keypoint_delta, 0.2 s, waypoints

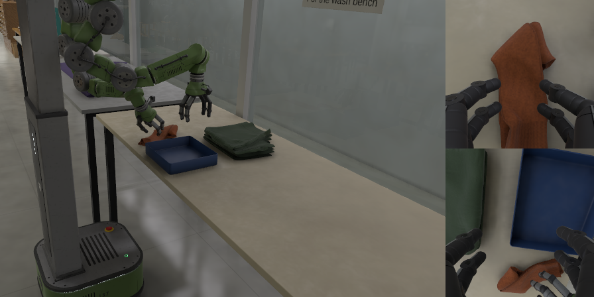R -86 490 1566, 0 100 1, -72 0 -69, 99, tips 18 -58 147, 18 57 147, -18 57 147, -18 -57 147. L -284 604 1682, 26 83 50, 89 0 -46, 50, tips 18 33 146, 18 -33 146, -18 -33 147, -18 33 146. Base. Camera 1459, 2 38 93, 100 -6 0

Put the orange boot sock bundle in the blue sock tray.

Rt500500500i500500500m500500500r500500500 L503483506489508493497508487t500500500i500500500m500500500r500500500 B500500500
